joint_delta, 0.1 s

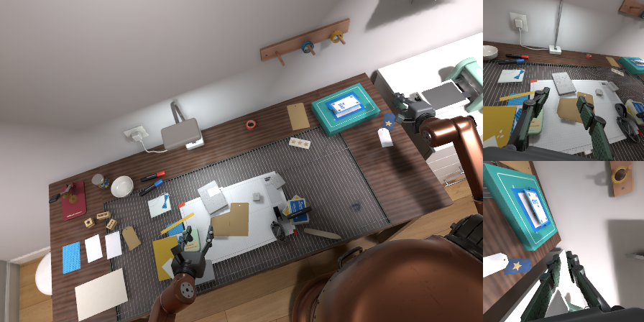R joints -17 33 43 113 -147 54 -81, 448 -691 979, 74 -48 -47, 39 -26 88, 16. L joints 56 75 -82 101 -62 5 -41, 618 198 955, 58 -58 -57, -70 -71 0, 67. Torso joints 455. Camera 214 154 2048, 41 -21 -89, -68 -72 -14

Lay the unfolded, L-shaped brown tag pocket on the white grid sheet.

R500500500500500501500500 L493514517512506514493513
